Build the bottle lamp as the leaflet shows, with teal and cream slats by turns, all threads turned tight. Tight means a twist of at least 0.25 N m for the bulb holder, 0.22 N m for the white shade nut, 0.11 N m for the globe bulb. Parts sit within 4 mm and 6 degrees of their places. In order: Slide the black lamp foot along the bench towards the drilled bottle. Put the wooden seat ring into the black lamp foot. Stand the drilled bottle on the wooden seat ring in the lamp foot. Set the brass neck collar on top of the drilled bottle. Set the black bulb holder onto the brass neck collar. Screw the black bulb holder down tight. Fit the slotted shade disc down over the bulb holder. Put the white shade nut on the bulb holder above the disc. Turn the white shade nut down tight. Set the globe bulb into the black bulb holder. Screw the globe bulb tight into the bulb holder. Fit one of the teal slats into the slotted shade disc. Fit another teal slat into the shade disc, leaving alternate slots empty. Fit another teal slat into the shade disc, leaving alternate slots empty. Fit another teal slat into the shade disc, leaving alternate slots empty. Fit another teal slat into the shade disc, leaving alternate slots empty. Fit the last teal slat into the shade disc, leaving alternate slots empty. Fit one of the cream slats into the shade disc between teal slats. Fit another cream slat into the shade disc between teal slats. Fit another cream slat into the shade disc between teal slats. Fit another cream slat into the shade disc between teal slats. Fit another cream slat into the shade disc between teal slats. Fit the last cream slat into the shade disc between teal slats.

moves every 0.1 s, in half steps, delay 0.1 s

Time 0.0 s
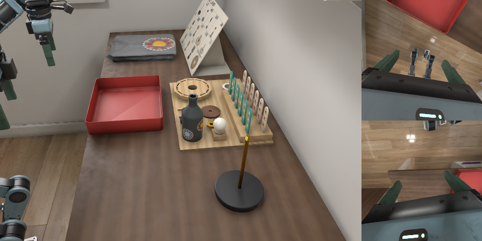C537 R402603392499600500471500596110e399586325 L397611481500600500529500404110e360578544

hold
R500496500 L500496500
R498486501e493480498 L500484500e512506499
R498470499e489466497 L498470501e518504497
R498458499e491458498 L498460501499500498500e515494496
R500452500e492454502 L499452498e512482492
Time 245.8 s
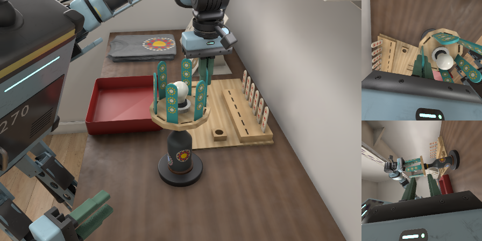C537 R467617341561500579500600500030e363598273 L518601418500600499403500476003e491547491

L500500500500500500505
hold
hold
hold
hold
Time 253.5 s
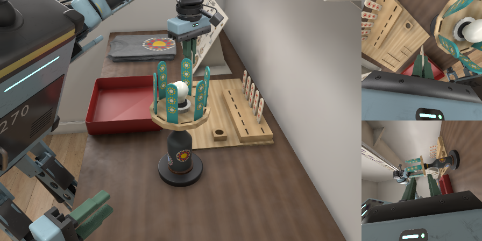C537 R467617341561500579500600500030e363598273 L506599447501600500421501438003e481554519

L404470466501488502500e505482482
L408486452499494502500
L416494434e526476441
L425498421
L442500408501500502500
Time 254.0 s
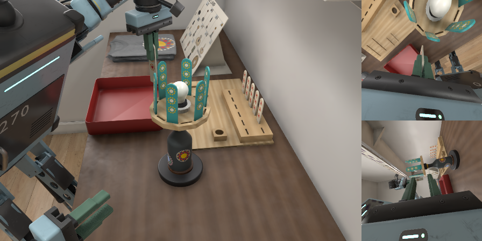C537 R467617341561500579500600500030e363598273 L479592434501600500428501431003e485547508

L460500399
L485502392
L511504394e514482399
L533506406
L547506421
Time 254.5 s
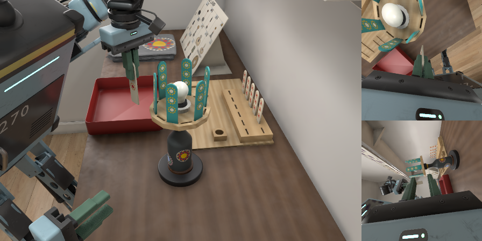C537 R467618341561500579500600500030e363598273 L474593410501600501428501431003e490541485

L556508454
L557512487498500501500
L549512512
L534510520
L518506514
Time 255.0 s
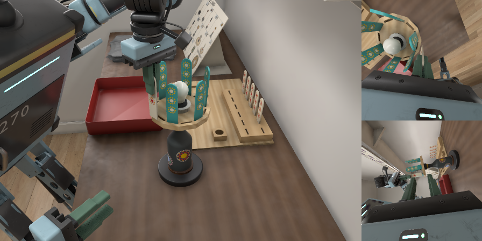C537 R467618341561500579500600500030e363598273 L488595401500600500428500430003e493546479

hold
hold
hold
hold
L502502501
L502504501
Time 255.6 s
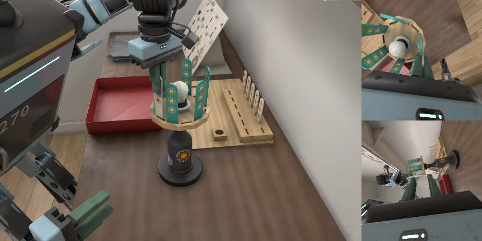C537 R467617341561500579500600500030e363598273 L489596402500600500428500431003e493546479

L502506501
L500508500
L500508500
L500508500e498496501
L500514500
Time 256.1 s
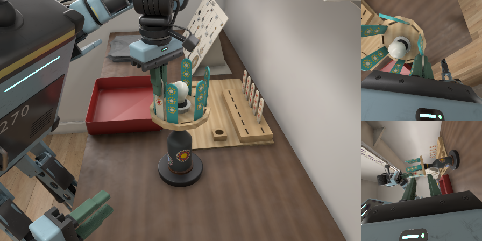C537 R467618341561500579500600500030e363598273 L490598403500600500428500431003e493547479

L500518500
hold
L500504500
hold
hold
L500500500
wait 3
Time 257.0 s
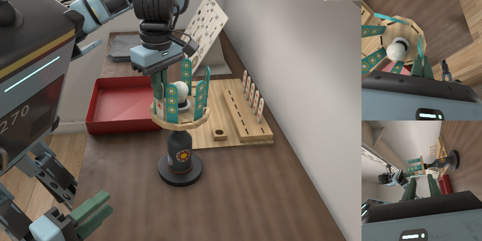C537 R467618341561500579500600500030e363598273 L490600403500600500428500431003e493547479

L500500500500500500510
L500500500500500500505
hold
hold
hold
hold
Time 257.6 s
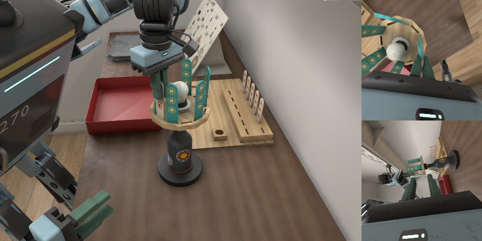C537 R467617341561500579500600500030e363598273 L490600403500600500428500431006e493547479

L500494500500500500512
L500480500
L500458500
L500430500
L499416502
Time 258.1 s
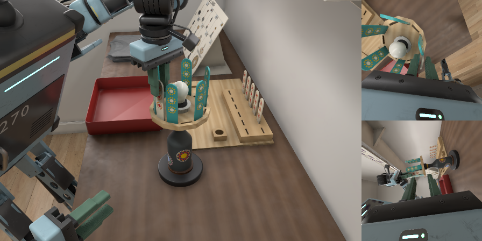C537 R467618341561500579500600500030e363598273 L490596403500600500428500430018e493546479

L499420511500502500500e481466505
L501442527500504500500e482474519
L500470548500506500500
L500498568500508500500
L501516589500508500500
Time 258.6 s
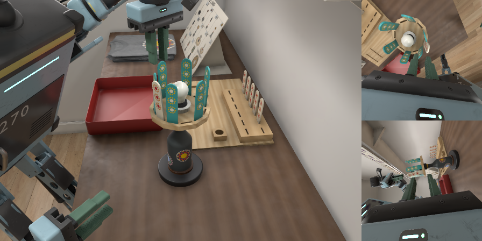C537 R467618341561500579500600500030e363598273 L490579408500600500426500433018e489540484

L502528601500510500500
L505534604502512499500e483538598
L511536601502514499504e478542595
L522538598501514502500e474550590
L533542593501516502500e473556584
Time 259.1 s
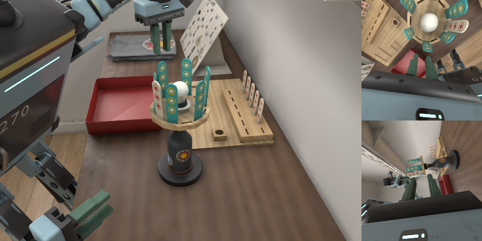C537 R467617341561500579500600500030e363598273 L491586434501600500420501440022e485549509

L546546587502516499500e473554569
L555546580502518499500e472548559
L563548572500518500500
L572548566500518500500
L578548558500518500500
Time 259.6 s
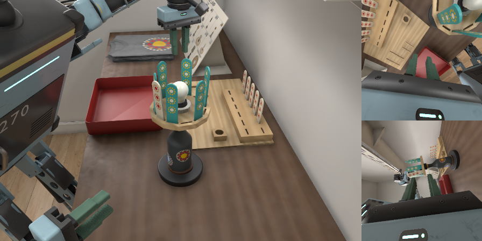C537 R467617341561500579500600500030e363598273 L505599459500600499410500455022e477566529

L584548552502518499500
L588548543501516498500
L592548533499516498500
L597544522499516498500e524506475
L600542508499516498500e537500459
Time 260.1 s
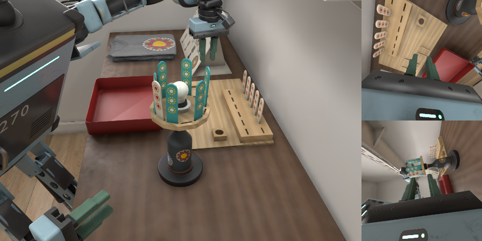C537 R467618341561500579500600500030e363598273 L528612472499600500405499470022e479571528

L602538493499516498500e545498444
L603536483499514498500e550500433
L603534474499512498500e553504421
L599532469499510498500e552508409
L595536468501510498500e546514403
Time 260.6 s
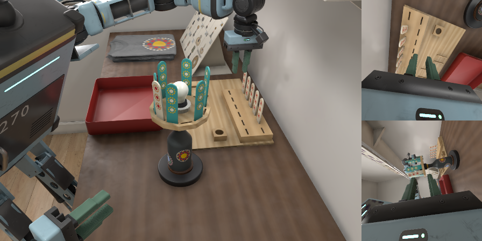C537 R467617341561500579500600500030e363598273 L555622470499600500401499483022e492572509

L581544472501510498500e540522404
L558558478499506498500e526528427
L533564485499502498500
L514552492
L505532495
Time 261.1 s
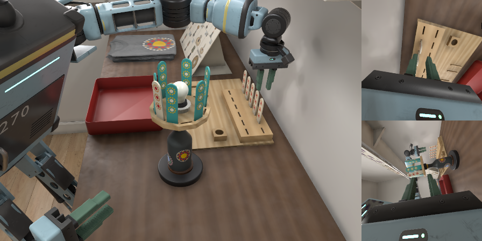C537 R467618341561500579500600500030e363598273 L570635466499600500401499489022e499578493

L501516498
hold
hold
hold
hold
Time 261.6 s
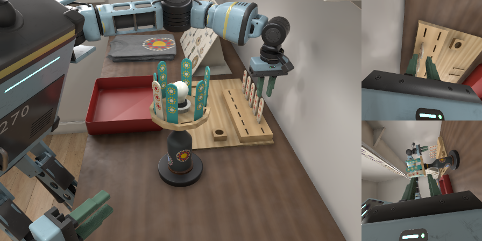C537 R467617341561500579500600500030e363598273 L571640465500600500401500489022e499580492

hold
Le499490498
L500502500e499482496
Le499482496
hold
Le498490499
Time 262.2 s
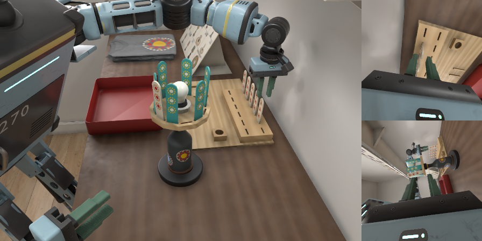C537 R467618341561500579500600500030e363598273 L571640465500600500401500489022e499577492

hold
hold
hold
hold
L498514501
L498530501
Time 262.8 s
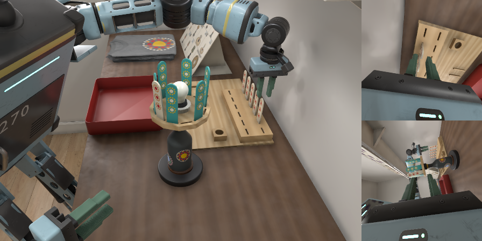C537 R467618341561500579500600500030e363598273 L571640465500600500401500489022e499576491

L498550501500502500500
L500558500
L500550500
L500534500
L500518500
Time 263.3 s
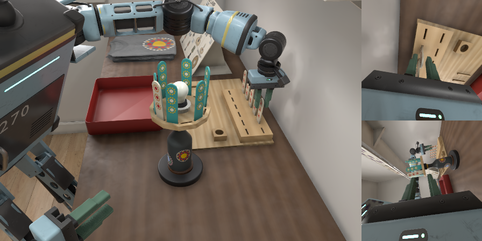C537 R467618341561500579500600500030e363598273 L571652465500600500401500490022e499582491

hold
hold
L500500500502500499478
hold
hold
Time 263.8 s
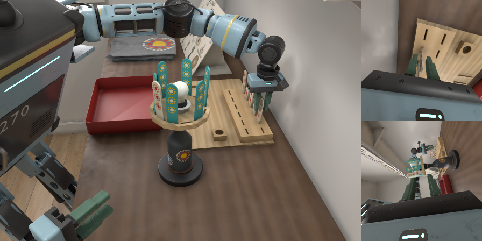C537 R467617341561500579500600500030e363598273 L571654465500600501401500490016e499583491

hold
hold
hold
L500482500
L498460501
L498436501e496462509
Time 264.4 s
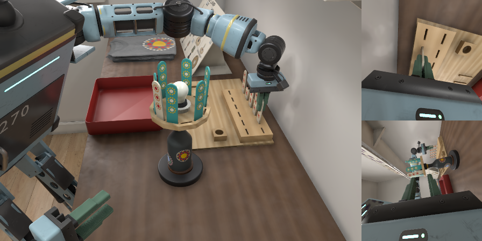C537 R467618341561500579500600500030e363598273 L571653465500600501401501490003e499583491

L493424498e493454512
L471428493500504500500
L447440487500508500500
L426448480501510502500
L410448474499510502500
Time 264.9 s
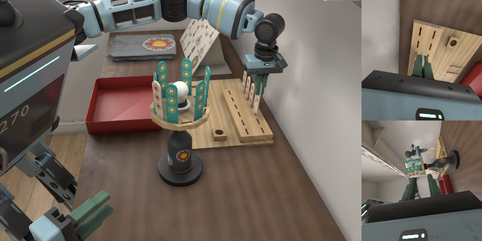C537 R467618341561500579500600500030e363598273 L563634463501600501400501493003e495570502

L403448472499512502500e466468559
L401448473501514502500e469470548
L401450473501512502500e472476541
L401450473501512502500e474478534
L403450472499512502500e476476527
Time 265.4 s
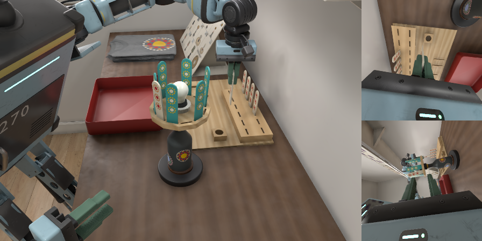C537 R467617341561500579500600500030e363598273 L540621456501600501400501503003e488564513

L401448473499512502500
L401448473501514502500
L401450473501514502500
L403448472501512502500
L403450472501512502500e489468497
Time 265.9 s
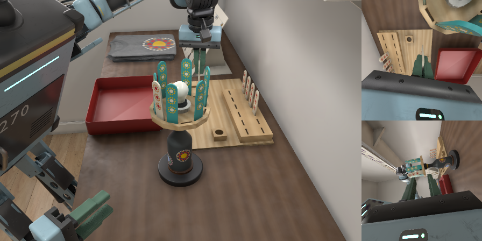C537 R467618341561500579500600500030e363598273 L511606448501600500401501516003e482557519

L403450470501512502500e494470491
L406452467499512502500e503480481
L411460456499510502500
L417472439501508502500e521470447
L434486425e530472426
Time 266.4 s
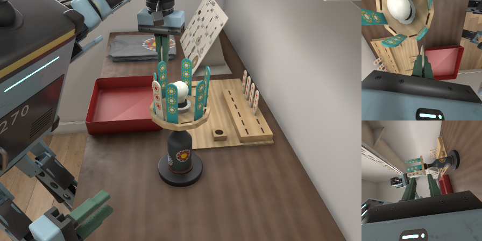C537 R467617341561500579500600500030e363598273 L488595439501600500403501525003e482551516

L455498419e531478421
L490508430
L517512448
L531512469
L533510483
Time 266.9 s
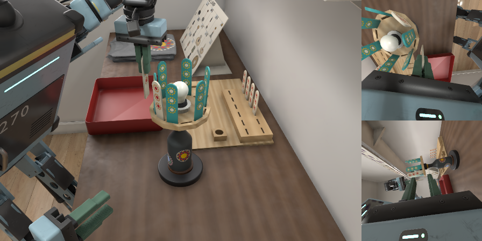C537 R467618341561500579500600500030e363598273 L481595421500600500404500527003e489547496

L521506492
hold
hold
hold
hold
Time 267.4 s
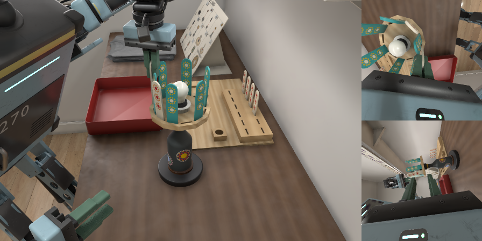C537 R467617341561500579500600500030e363598273 L485596419500600500404500527003e490548496

L504502499499502498500
L506506498
L504508499
L502508499
L500508500
